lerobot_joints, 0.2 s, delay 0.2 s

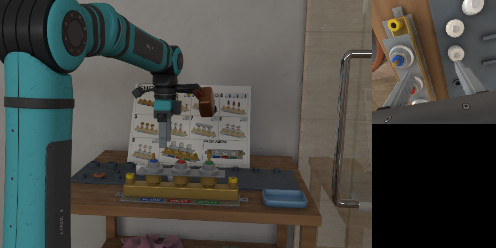R joints 25 1 101 0 78 78, 606 -254 145, 1 0 -100, 97 -23 1, 69. Camera -603 -155 421, 97 -13 -19, -13 -99 1
{"j1.pos": 25.2, "j2.pos": 0.6, "j3.pos": 100.7, "j4.pos": 0.4, "j5.pos": 78.2, "j6.pos": 78.2, "grip.pos": 63}

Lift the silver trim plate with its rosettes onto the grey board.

{"j1.pos": 31.6, "j2.pos": -3.7, "j3.pos": 107.9, "j4.pos": 0.1, "j5.pos": 75.6, "j6.pos": 71.8, "grip.pos": 63}
